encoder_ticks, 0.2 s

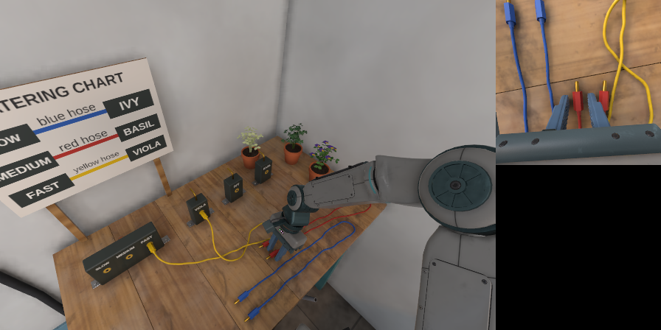R joints -26 42 34 113 -6 40 -111, 270 387 875, -33 6 -94, 18 98 0, 28. Torso joints 532. Base. Head 46 43. Camera -19 210 1549, 51 52 -68, 72 -70 0
1748,2521,2431,3329,1983,2501,789,28,532,0,0,2048,2569,2537

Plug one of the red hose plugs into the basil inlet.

1748,2525,2429,3327,1981,2500,788,0,532,0,0,2048,2569,2537
